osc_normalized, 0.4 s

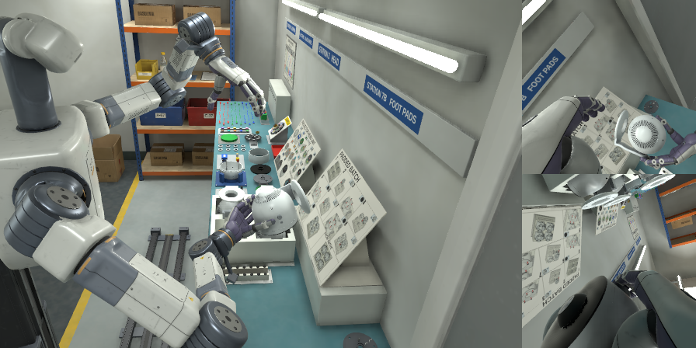R 564 -15 342, 89 -9 44, 22 94 -25, 96, tips 16 -23 118, 21 114 119, 5 114 121, -12 112 119, -28 107 101. L 486 68 623, 4 -4 -100, -71 70 -5, 96, tips 15 23 117, 21 -117 118, 4 -117 119, -12 -117 115, -28 -112 97. Base. Camera 204 -817 929, 34 82 -47, 93 -36 4

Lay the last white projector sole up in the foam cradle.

[-0.073, 0.104, 0.339, -0.026, -0.550, -0.016, -1.00, -0.006, -0.001, 0.002, 0.000, 0.000, 0.000, 0.000, 0.000, 0.000, -0.002, -0.020, 0.008, 0.000, 0.000, 0.000, -0.005, -0.140, 0.018, -0.018, -0.008, 0.001, -1.00, 0.000, 0.000, 0.000, 0.000, 0.000, 0.000, 0.000, 0.000, 0.000, 0.000, 0.000, 0.000, 0.000, 0.000, 0.000, 0.000, 0.000, 0.000]
